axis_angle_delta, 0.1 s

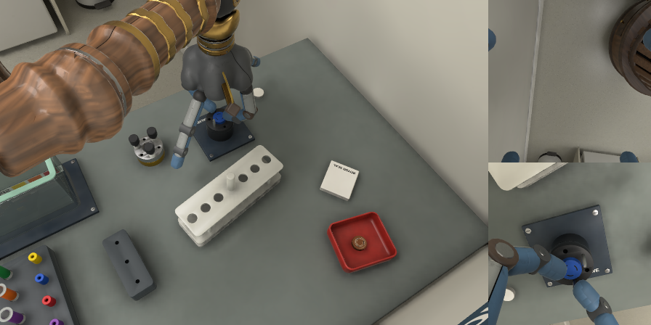R 624 -124 71, 0 0 -100, -89 45 0, 18, tips 0 -18 166, 146 0 157, 0 19 166, -146 0 158. L 468 357 109, 0 -1 -100, 0 -100 1, 195, tips 0 110 179, 110 0 179, 0 -110 179, -110 0 179. Base. Camera 688 -596 688, -1 50 -86, 100 6 2

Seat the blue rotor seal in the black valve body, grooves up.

right position: -0.1 0.0 2.4; rotation: -0.47 0.83 0.31 0.1; gripper: 1.7; thumb: 0.0 0.1 -0.1; index: 0.0 0.0 0.0; middle: 0.0 -0.2 -0.1; ring: 0.0 0.0 0.0
left position: -0.1 0.0 0.0; rotation: 0.46 -0.88 0.15 0.1
base: 0.0 0.0 0.0
